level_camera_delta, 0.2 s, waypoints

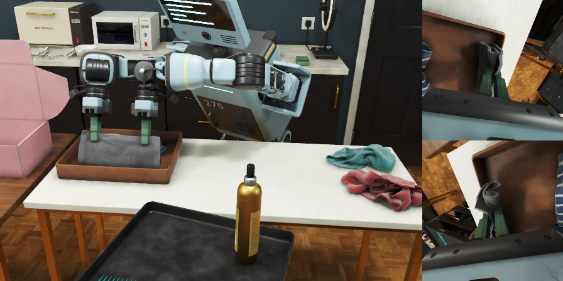R -359 548 1183, -4 92 -38, 9 38 92, 11. L -199 549 1162, -4 92 -38, -8 -38 -92, 7. Base. Camera 1477, 0 43 90, 100 -1 0

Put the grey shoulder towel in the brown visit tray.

R500512504500500500497 L500512504500501499498 B500500500
